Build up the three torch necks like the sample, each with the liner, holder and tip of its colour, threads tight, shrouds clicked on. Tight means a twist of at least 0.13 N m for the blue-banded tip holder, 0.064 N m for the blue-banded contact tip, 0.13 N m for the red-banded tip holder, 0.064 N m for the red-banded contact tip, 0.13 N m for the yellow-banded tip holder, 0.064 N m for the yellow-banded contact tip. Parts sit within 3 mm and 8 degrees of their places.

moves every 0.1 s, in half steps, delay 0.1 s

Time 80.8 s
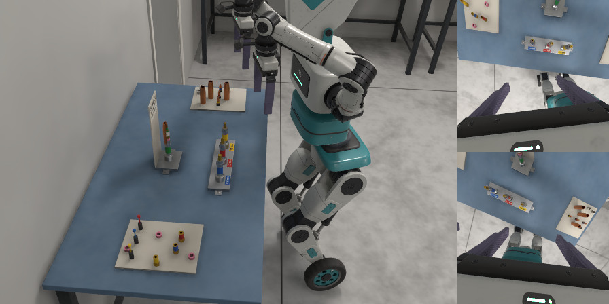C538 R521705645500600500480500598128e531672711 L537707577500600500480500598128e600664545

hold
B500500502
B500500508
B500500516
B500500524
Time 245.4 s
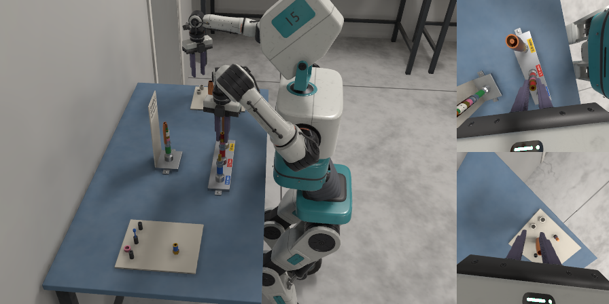C538 R474768729500600500586500550035e547707713 L504764599500600500596500473019e513664532

hold
L500500500500532500500
L500500500500566500500
L500500500500584500500
L501500502500596500500
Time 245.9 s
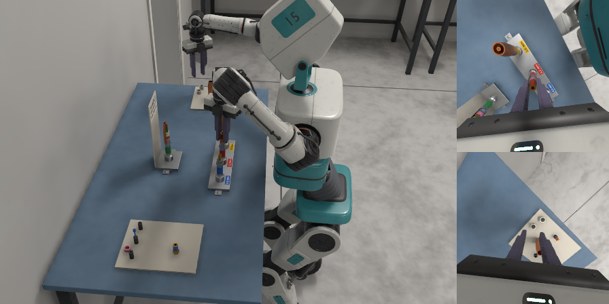C538 R474768729500600500586500550035e547707713 L504764599500600500582500443019e511666531

L500500500502600499500
L500500500501602497500
L502500499500602500500
L502500499500602500500
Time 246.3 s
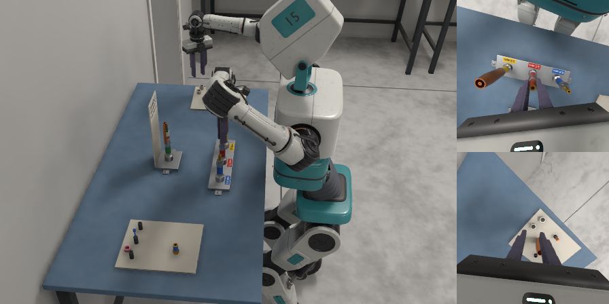C538 R474768729500600500586500550035e547707713 L504764599500600500519500402019e504674528

L502500499500602500500e480528494
L502500499499602498500
L502500499499602498500
L501500497499600498500
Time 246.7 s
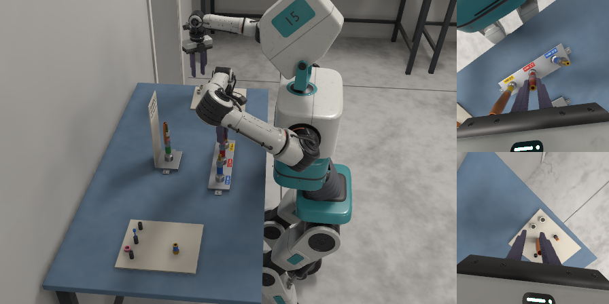C538 R474768729500600500586500550035e547707713 L504764599500600500444500417019e499681526

L501500497500602500500
L501500497500602500500e488524497
L501500497500602500500
L501500497500602500500
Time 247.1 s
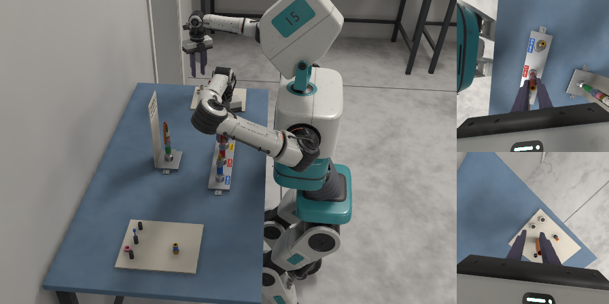C538 R474768729500600500586500550035e547707713 L504764599500600500402500480019e495688525

L499500498498602501500
L499500498498602501500
L499500498498602501500e492520501
L499500498500602500500
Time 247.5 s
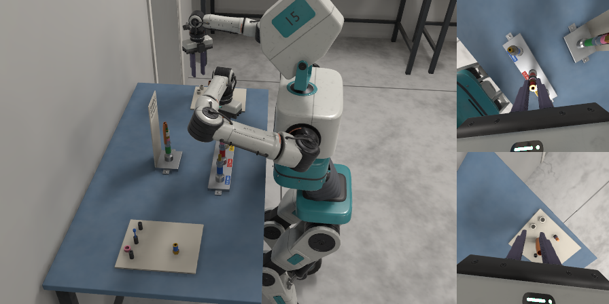C538 R474768729500600500586500550035e547707713 L504764599499600500417499555019e492694525

L500500500499602498500
L500500500499602498500
L500500500500602500500
L500500500500602500500e495516504
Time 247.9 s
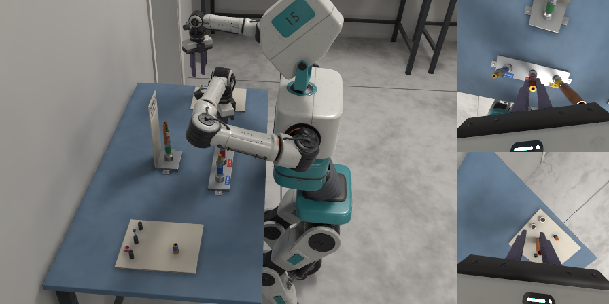C538 R474768729500600500586500550035e547707713 L504764599500600500479500598019e490699525

L502500499498604501500
L502500499498604501500
L502500499500604500500
L500500500500600500511
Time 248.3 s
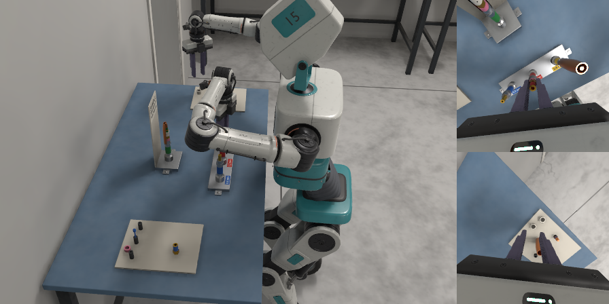C538 R474768729500600500586500550035e547707713 L504764599500600500555500584018e489704526

L500500500500586500500
L500500500500568500500e499504498
L500500500500538500500
L500500500500512500500
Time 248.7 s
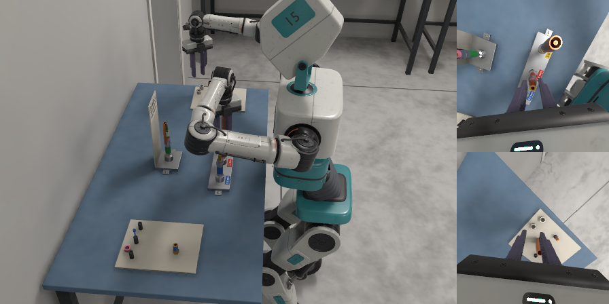C538 R474768729500600500586500550035e547707713 L504764599500600500592500539030e488707526

hold
hold
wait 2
R501522502
R502550504
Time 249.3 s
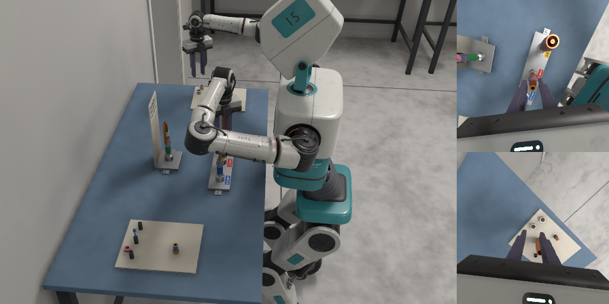C538 R474768729500600500586500550035e547707713 L504764599500600500593500538030e488707526

R502576504
R500590500
R500578500
R500556500
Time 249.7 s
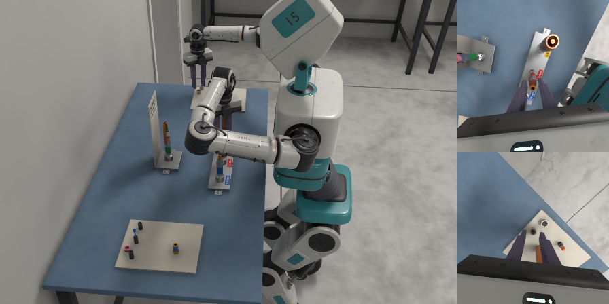C538 R475786730500600500586500550035e548713715 L504764599500600500593500538030e488707526

R500532500e496504500
R500516500
hold
hold
